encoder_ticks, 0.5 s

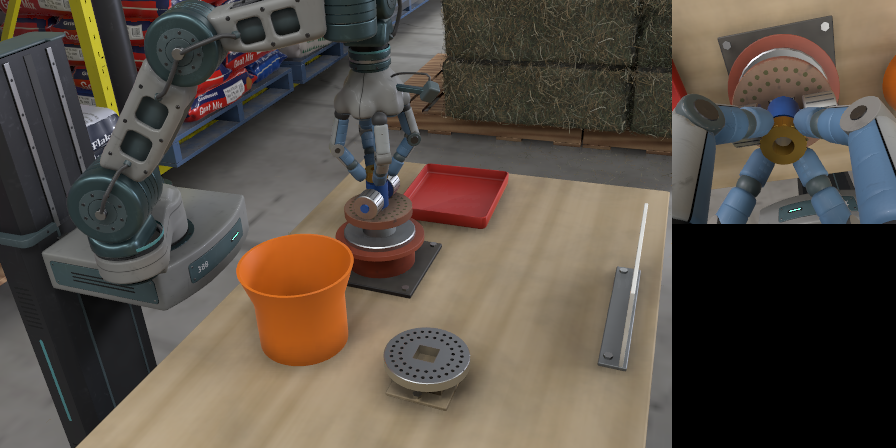R joints 59 -78 27 63 -73 90 -120, 486 50 174, 0 0 -100, -85 -53 0, 29, tips 0 -24 156, 24 0 158, 0 23 157, -24 0 157. Torso joints 552. Base. Camera 826 -833 605, -37 79 -48, 92 38 -8
2721,1162,2360,2763,1213,3071,681,29,0,-24,156,24,0,158,0,23,157,-24,0,157,552,0,0,2048

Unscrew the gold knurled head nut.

2786,1077,2350,2772,1421,3069,920,44,0,-31,157,32,0,157,0,31,157,-31,0,157,551,0,0,2048
